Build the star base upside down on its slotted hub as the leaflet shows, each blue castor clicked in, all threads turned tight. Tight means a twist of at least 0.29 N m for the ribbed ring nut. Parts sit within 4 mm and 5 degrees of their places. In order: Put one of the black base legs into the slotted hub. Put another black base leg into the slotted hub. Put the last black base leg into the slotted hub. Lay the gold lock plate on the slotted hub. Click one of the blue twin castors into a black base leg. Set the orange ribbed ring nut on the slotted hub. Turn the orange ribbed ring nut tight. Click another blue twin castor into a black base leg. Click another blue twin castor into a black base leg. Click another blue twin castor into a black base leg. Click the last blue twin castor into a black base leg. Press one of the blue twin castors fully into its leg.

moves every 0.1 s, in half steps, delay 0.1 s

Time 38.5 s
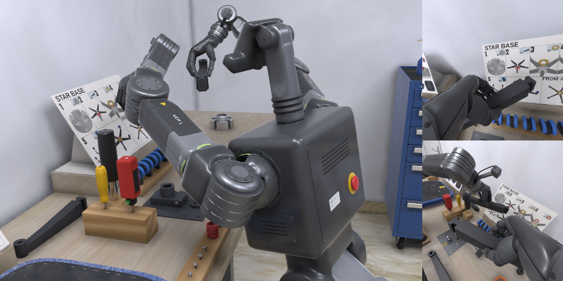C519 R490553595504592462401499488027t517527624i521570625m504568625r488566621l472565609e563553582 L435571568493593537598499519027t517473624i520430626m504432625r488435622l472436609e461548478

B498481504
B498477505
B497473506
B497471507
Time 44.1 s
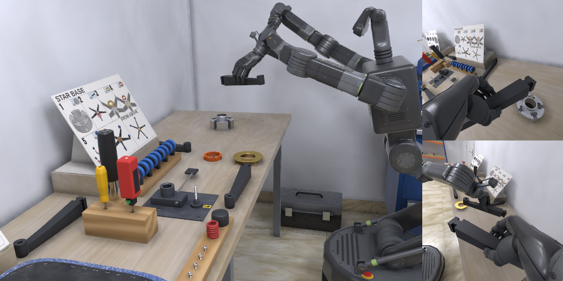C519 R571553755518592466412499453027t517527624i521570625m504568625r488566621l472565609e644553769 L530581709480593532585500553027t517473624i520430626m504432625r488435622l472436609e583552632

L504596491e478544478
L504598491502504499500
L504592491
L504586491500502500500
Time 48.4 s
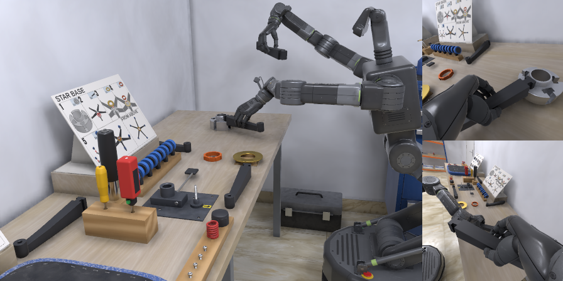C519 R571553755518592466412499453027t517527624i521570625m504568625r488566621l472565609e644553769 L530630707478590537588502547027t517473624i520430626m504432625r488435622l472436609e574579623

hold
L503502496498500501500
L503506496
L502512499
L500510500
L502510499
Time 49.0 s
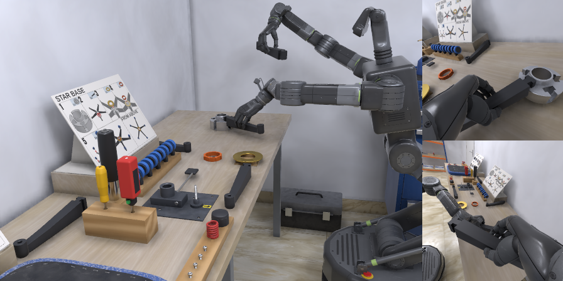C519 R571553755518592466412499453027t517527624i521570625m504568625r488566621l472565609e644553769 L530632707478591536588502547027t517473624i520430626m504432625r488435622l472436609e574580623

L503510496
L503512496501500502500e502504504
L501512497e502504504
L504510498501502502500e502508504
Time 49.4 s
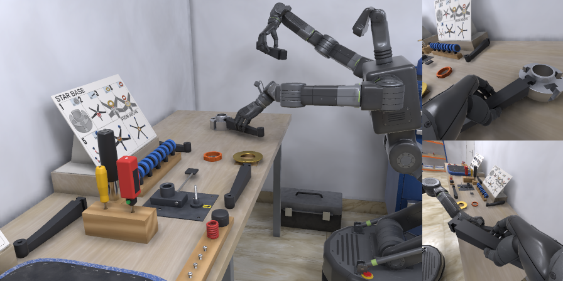C519 R571553755518592466412499453027t517527624i521570625m504568625r488566621l472565609e644553769 L530635707478590537588503547027t517473624i520430626m504432625r488435621l472436609e574581623

L503512496503500501500e500510500
L502510495506500504500
L504510494507500505500
L504504494504500504500
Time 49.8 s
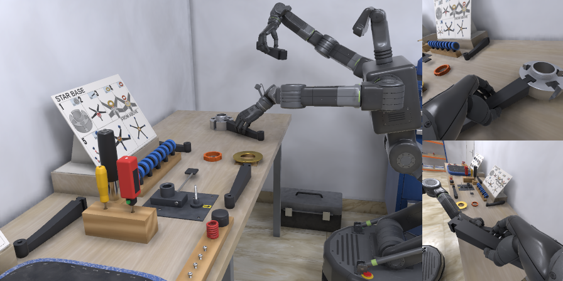C519 R571553755518592466412499453027t517527624i521570625m504568625r488566621l472565609e644553769 L530638707476589539588503547027t517473624i520430626m504432625r488435621l472436609e574583623

L503502496
hold
hold
hold
Lt500483495i500508498m500505498r500503499
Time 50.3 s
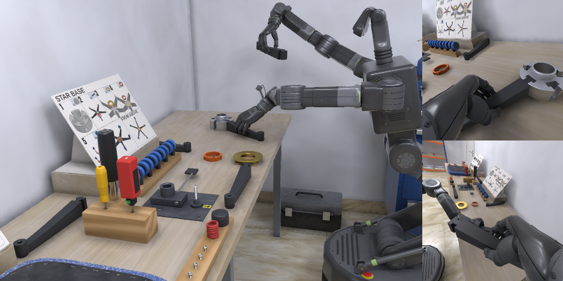C519 R572553755517592466412499453027t517527624i521570625m504568625r488566621l472565609e644553769 L530639707474588541588504547027t518473624i520430626m504432625r488435621l472436609e574583622

Lt500499500i500500501m500501500r500500501
Lt500501500i500499500m500499500r500499500l500499500
Lt500501500i500498500m500498500r500498500l500498500
Lt500501500i500498500m500497500r500498499l500497500
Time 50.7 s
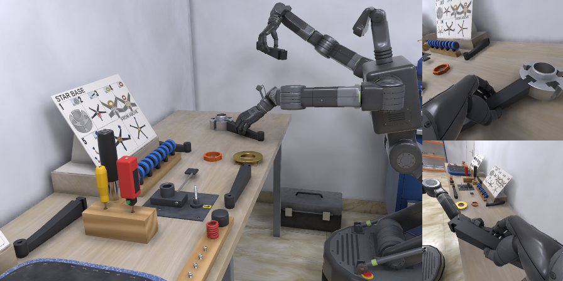C519 R571553755518592466412499453027t517527624i521570625m504568625r488566621l472565609e644553769 L530639707474588541588504547030t518475624i520429626m504431626r488434622l472435609e574583622

Lt499502500i500497500m500497500r500497500l500496500
Lt498509500i500493500m500492500r500490500l500488500
Lt498511500i500492500m500492500r500488500l500486500
Lt498508500i500496499
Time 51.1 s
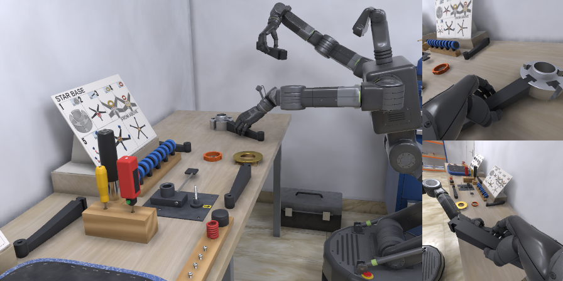C519 R571553755518592466412499453027t517527624i521570625m504568625r488566621l472565609e644553769 L530639707475588541588504547041t517480624i520424626m504425626r488427622l472426609e574583622

Lt499503500
Lt499500500
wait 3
L501484497
L501462497
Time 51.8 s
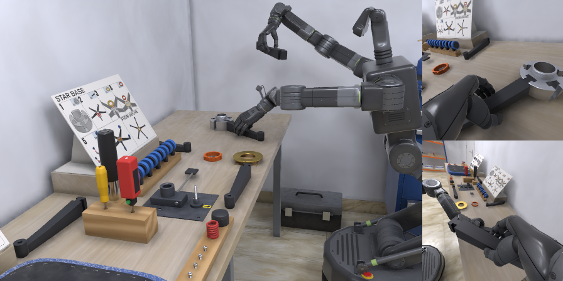C519 R571553755518592466412499453027t517527624i521570625m504568625r488566621l472565609e644553769 L530639707475588541588504547049t515486624i521421625m504421626r488421621l472419609e574583622

L501438488500502500500
L500426473497504499500e492456475
L497434445491508496500e488454450
L494458416483514493500e486464427
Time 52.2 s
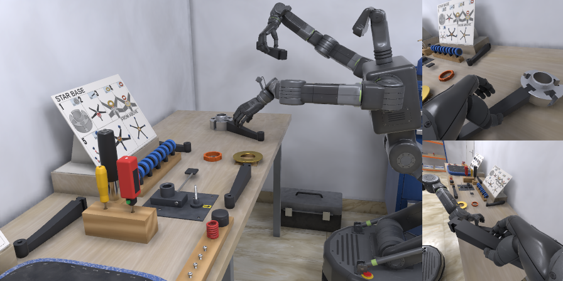C519 R571553755518592466412499453027t517527624i521570625m504568625r488566621l472565609e644553769 L530627704476588540589504545049t515486624i521421625m504421626r488421621l472419609e572577618

L492480394480518492500e487474406
L490490386480520492500e492480399
L491494388479518490500e498484403
L492494390479518490500e505482411
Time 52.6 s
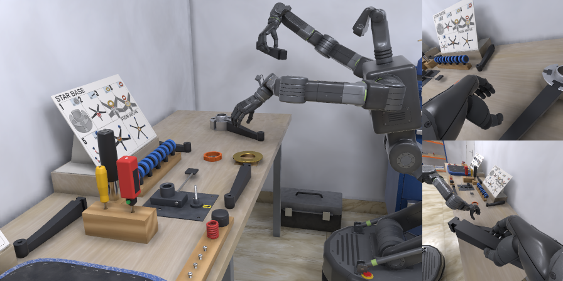C519 R571553755518592466412499453027t517527624i521570625m504568625r488566621l472565609e644553769 L528623681485594529594505533049t515486624i521421625m504421626r488421621l472419609e570571599

L494496389478518491500
L491492388479518493500
L493496387479518493500
L491494388479518495500e524488419
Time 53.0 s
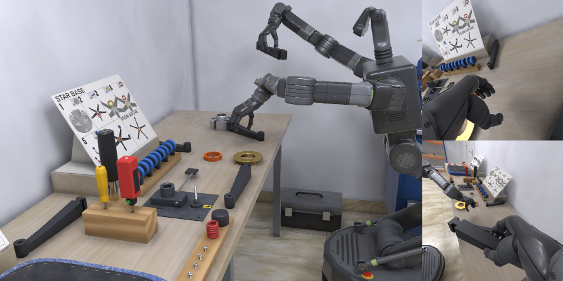C519 R572553755517592466412499453027t517527624i521570625m504568625r488566621l472565609e644553769 L526622658493599515598503520049t515486624i521421625m504421626r488421621l472419609e571568580

L493496387478518495500e528490421
L495494391478518495500e531492427
L494496389478520495500e535496427
L493494392479520497500e539498429
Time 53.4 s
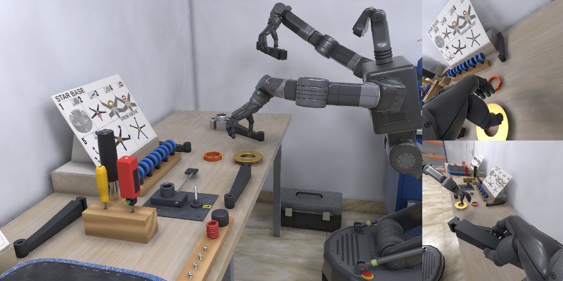C519 R571553755518592466412499453027t517527624i521570625m504568625r488566621l472565609e644553769 L524622634498600500600502506049t515486624i521421625m504421626r488421621l472419609e577566562

L495496386478518500500e540504433
L495496386478518500500e542506437
L494496389478518500500e544506440
L495498391477518503500e546510444
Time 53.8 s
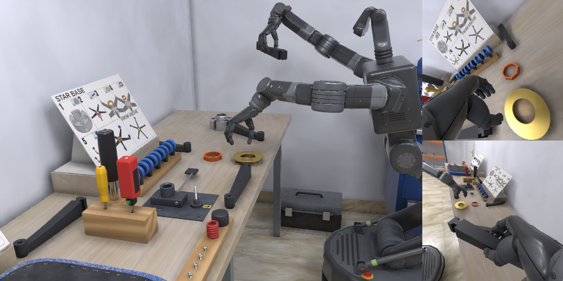C519 R571553755518592466412499453027t517527624i521570625m504568625r488566621l472565609e644553769 L522621610497599484600502491049t515486624i521421625m504421626r488421621l472419609e585566547

L495496391477518503500e550510444
L497496390477518503500e552512447
L495496391478518504500e552514452
L497498390478518504500
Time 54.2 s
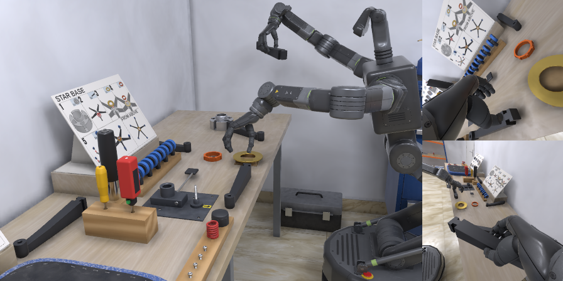C519 R571553755517592466412499453027t517527624i521570625m504568625r488566621l472565609e644553769 L520621586491595469597501478049t515486624i521421625m504421626r488421621l472419609e596568535

L497498399480516505500
L497502408482516504500
L498508425484514504500
L498514443487510502500
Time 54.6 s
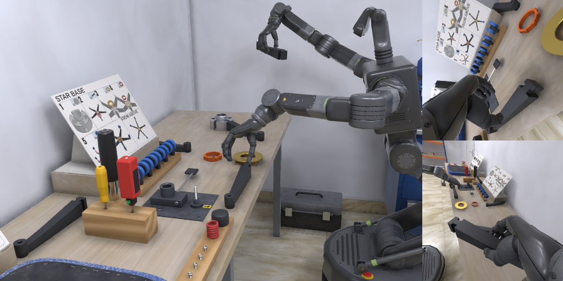C519 R571553755518592466412499453027t517527624i521570625m504568625r488566621l472565609e644553769 L518621565484589458594501466049t515486624i521421625m504421626r488421621l472419609e607573526

L500520460492506502500
L502524481
L502518495
hold
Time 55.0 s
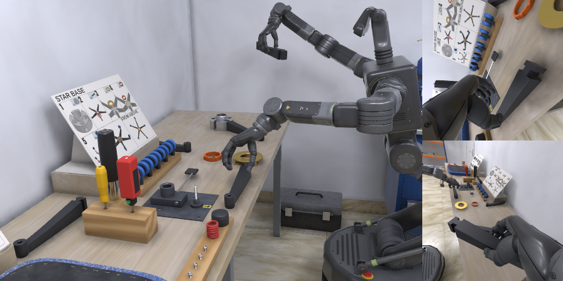C519 R571553755518592466412499453027t517527624i521570625m504568625r488566621l472565609e644553769 L517626558481587454593500462049t515486624i521421625m504421626r488421621l472419609e611575523

L503500501
hold
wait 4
L501498502
hold
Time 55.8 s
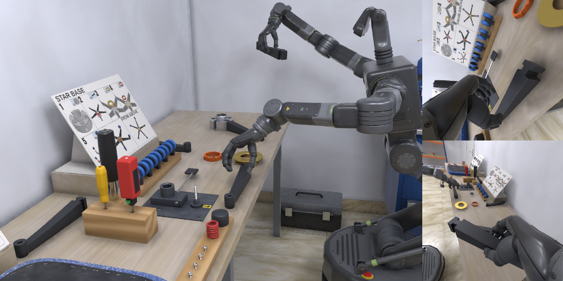C519 R571553755518592466412499453027t517527624i521570625m504568625r488566621l472565609e644553769 L517627558481587454593500462049t515486624i521421625m504421626r488421621l472419609e611576523

hold
L503496501
hold
L503500501
L503520501
L504542503498502501500
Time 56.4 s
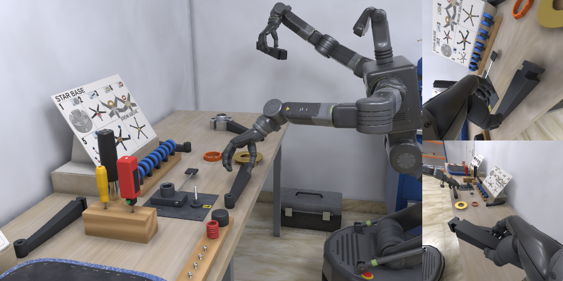C519 R571553755518592466412499453027t517527624i521570625m504568625r488566621l472565609e644553769 L517627558481587454593500462049t515486624i521421625m504421626r488421621l472419609e611575523

L504550503
L504546503
L503534501
L502522499e491496504
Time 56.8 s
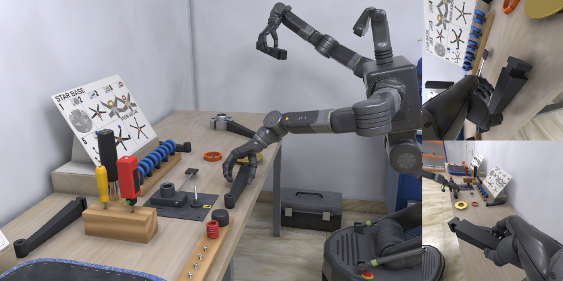C519 R571553755518592466412499453027t517527624i521570625m504568625r488566621l472565609e644553769 L518638559481586454592500461049t515486624i521421625m504421626r488421621l472419609e610577524

L502512499
hold
L503498501
hold
Lt500497500i500502500m500503500r500503500l500504500
Lt500495500i500505500m500505500r500505500l500506500
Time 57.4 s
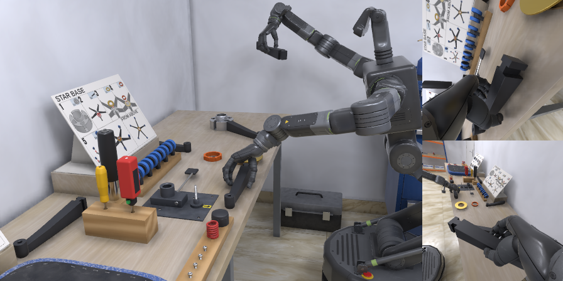C519 R571553755518592466412499453027t517527624i521570625m504568625r488566621l472565609e644553769 L518640559481586454592500461049t515486624i521421625m504421626r488421621l472419609e609577524

Lt500495500m500506500l500506500
Lt500495500i501504500m500506500r500505500l500506500
Lt500496500i501504500m500506500r500505500l500506500
Lt500496500i500504500m500506500l501506500
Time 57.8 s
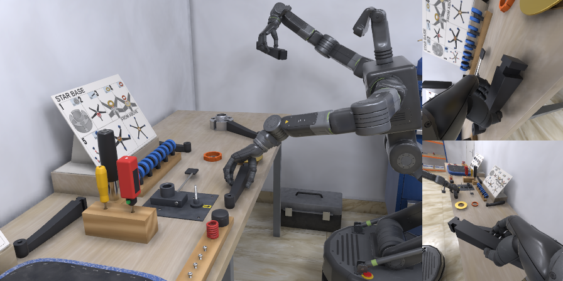C519 R571553755518592466412499453027t517527624i521570625m504568625r488566621l472565609e644553769 L518640559481587454592500461038t515480624i521427625m504428626r488427621l472427609e609577524

Lt500496500i500504500m500506500r500504500l501505500
Lt499496500i500504500m500503500r500504500l500505500
Lt499500500i500501500m500500499r500504500l500505500
Lt501488497i500505499m500504498r500505500l500502500
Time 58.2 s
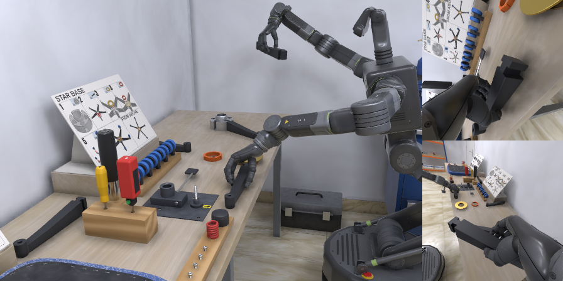C519 R571553755518592466412499453027t517527624i521570625m504568625r488566621l472565609e644553769 L518640559481587454592500461031t515477625i521430625m504432626r488432621l472433609e609577524

Lt502475493i499511497m500508497
Lt503466487i499517495m500511496
Lt503468488r500504499
Lt503468488i500518495m501512496r500505498l500501500
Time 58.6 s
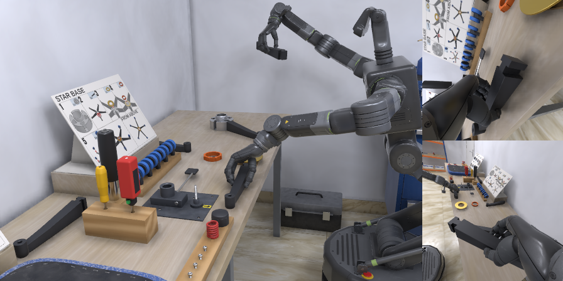C519 R571553755518592466412499453027t517527624i521570625m504568625r488566621l472565609e644553769 L518640559481587454592500461027t516474624i521430625m503433625r488434622l473435609e609577524

hold
hold
hold
hold
Li499515496
hold
hold
Lr501504499
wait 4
R495506480 L503474501
R486518458 L503450501
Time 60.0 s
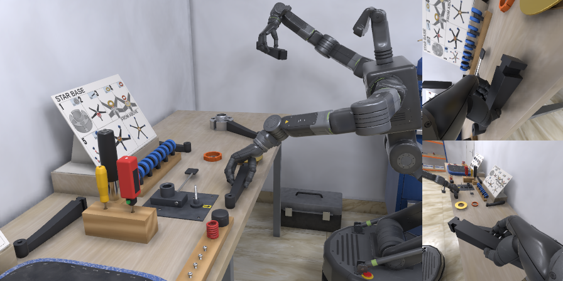C519 R571553754517592466412499453027t517527624i521570625m504568625r488566621l472565609e644553769 L518640559481587454592500461027t516474624i521430625m504433625r488435621l473436609e609577524

R477530436 L500424504501502502500
R472536425 L504416513500508500500
R468542413e482518495 L505422533498520501500
R464544410e478516491 L508442547496530502500
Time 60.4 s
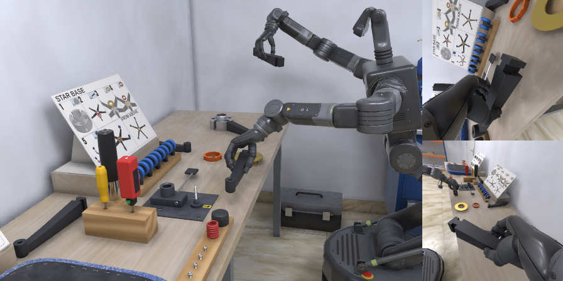C519 R565560740518592466412500453027t517527624i521570625m504568625r488566621l472565609e642558770 L518625561479587455591500457027t517474624i521430625m504433625r488436621l473436609e611575523

R465544408e473516487 L508454556496534502500
R464546409e466518481 L511460557496536502500
R465542408e464514478 L508460556498536501500
R464546406e459512471 L511466553498534501500
